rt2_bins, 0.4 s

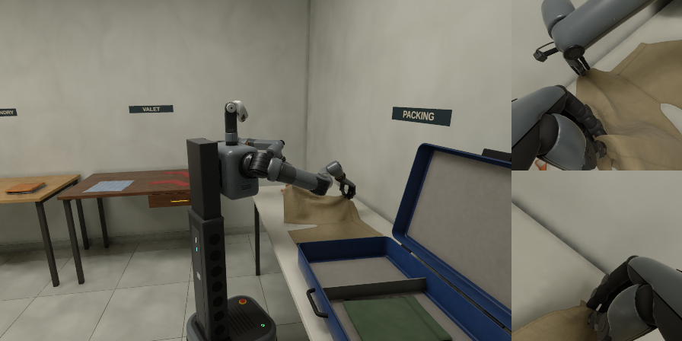R 739 -147 124, 1 9 -100, 95 -32 -2, 0, tips 17 45 120, 25 61 125, 6 62 124, -13 57 121. L 451 22 215, -4 -6 -100, -86 51 0, 0, tips 17 -45 121, 25 -59 125, 6 -58 124, -13 -51 121. Base. Camera -606 -1299 723, 51 83 -25, 85 -53 -2

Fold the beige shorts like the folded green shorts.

0 120 107 144 133 126 128 255 128 128 128 128 128 128 128 128 128 128 128 128 113 93 148 124 129 122 255 128 128 128 128 128 128 128 128 128 128 128 128 128 128 128
